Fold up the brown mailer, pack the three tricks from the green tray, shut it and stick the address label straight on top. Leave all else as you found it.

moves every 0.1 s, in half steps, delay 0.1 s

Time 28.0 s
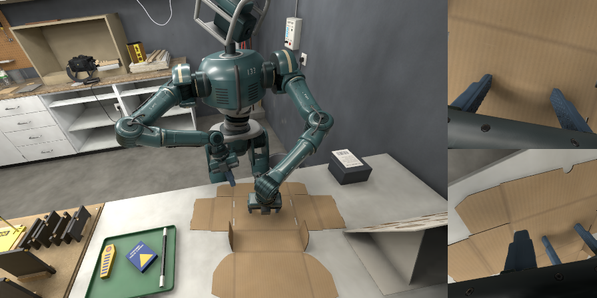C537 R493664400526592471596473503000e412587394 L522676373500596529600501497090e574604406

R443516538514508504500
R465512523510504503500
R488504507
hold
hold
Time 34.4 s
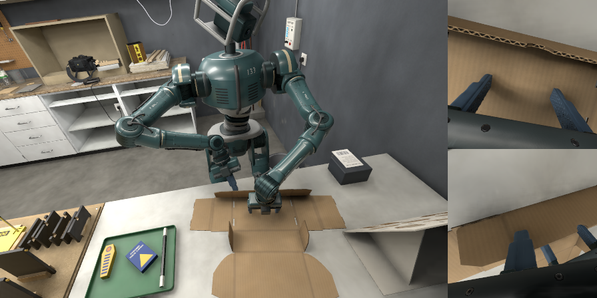C537 R496664394530589466595471508000e413587394 L522676373500596529600501497090e574604406

R457504555523512510500
R445512546519510508500e465492517
R443516538515508506500
R463510521
hold
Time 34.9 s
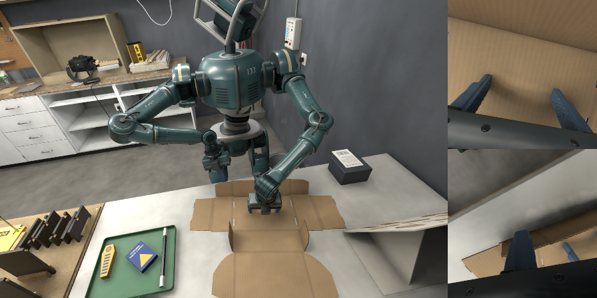C537 R483666407521595479597477495000e406585397 L522676373500596529600501497090e574603406

hold
hold
R500502497
hold
hold
R500502497
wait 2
R487508487513498497500
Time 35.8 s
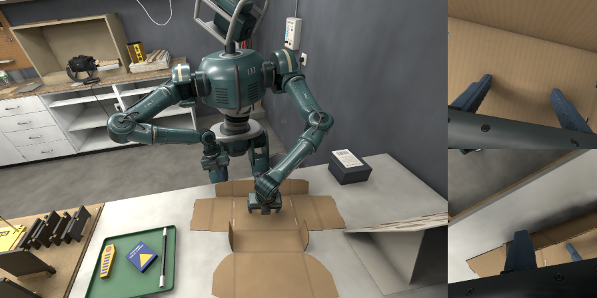C537 R483666407521596479597478495000e405585398 L522676373500596529600501497090e574603406

R476512473522496495500
R483510452515496493500
R496508440505498493500
R507514435501500492500
R522518437500500487500
